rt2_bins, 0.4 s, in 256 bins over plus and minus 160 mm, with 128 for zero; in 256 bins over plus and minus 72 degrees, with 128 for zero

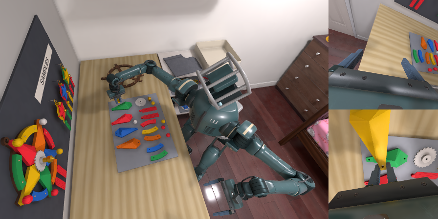R 361 -540 85, 0 1 -100, -99 15 1, 18. L 413 294 213, 62 -45 -64, -49 -86 13, 110. Base. Camera 699 227 1077, -43 -41 -81, -73 68 5

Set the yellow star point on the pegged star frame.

0 90 74 128 128 129 99 225 128 128 128 128 128 128 0 128 128 128
